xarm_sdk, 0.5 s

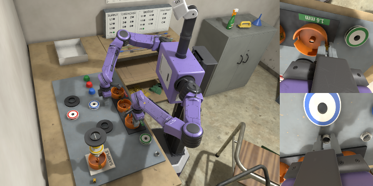R 503 -7 27, 0 0 -100, 20 -98 0, 25. L 351 231 67, 0 0 -100, -19 98 0, 11. Base. Camera 594 1008 1078, -22 -70 -68, -97 22 9
right.set_servo_cartesian([503.3, -7.0, 27.4, -179.9, -0.1, 11.5])
right.set_gripper_position(223)
left.set_servo_cartesian([351.3, 231.3, 67.5, -179.9, 0.2, -168.8])
left.set_gripper_position(98)
base.move(0.0, 0.0, 0.0)

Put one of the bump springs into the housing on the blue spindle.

right.set_servo_cartesian([503.4, -6.9, 27.3, -179.9, -0.1, 11.5])
right.set_gripper_position(2)
left.set_servo_cartesian([351.6, 231.3, 55.7, -179.9, 0.2, -168.8])
left.set_gripper_position(0)
base.move(0.2, 0.0, 0.0)
